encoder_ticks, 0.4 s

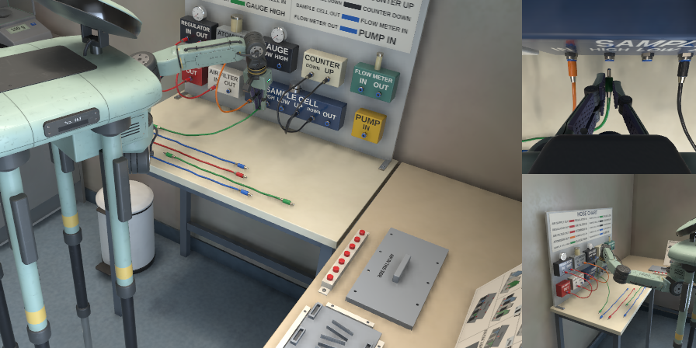R joints -55 103 79 88 -90 -90 -50, 831 105 116, 28 8 -96, 26 -96 0, 11. Torso joints 616. Base. Camera -470 -1131 984, 62 57 -54, 71 -70 8
1428,3223,2948,3046,1023,1020,1482,11,616,0,0,2048

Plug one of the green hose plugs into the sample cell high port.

1432,3224,2949,3039,1024,1020,1482,0,617,0,0,2048
